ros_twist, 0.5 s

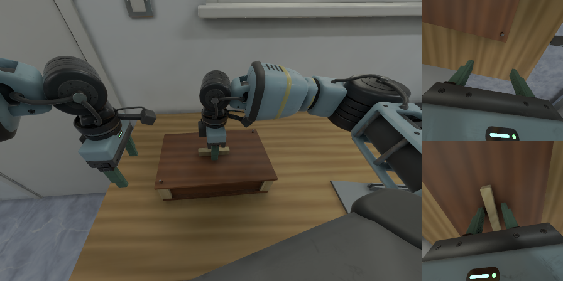R 493 -134 111, 0 1 -100, -97 23 0, 38. L 462 103 171, 0 1 -100, -97 23 0, 81. Base. Head -18 45. Camera 186 -25 486, 67 -22 -71, -31 -95 0

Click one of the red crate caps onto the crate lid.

right_twist: {linear: {x: -0.006, y: -0.010, z: 0.050}, angular: {x: 0.00, y: 0.00, z: 0.00}}
right_gripper: {position: 0.038}
left_twist: {linear: {x: 0.001, y: 0.018, z: 0.003}, angular: {x: 0.00, y: 0.00, z: 0.00}}
left_gripper: {position: 0.081}
cmd_vel: {linear: {x: 0.000, y: 0.000}, angular: {z: 0.000}}
head: {pan: 0.00, tilt: 0.00}
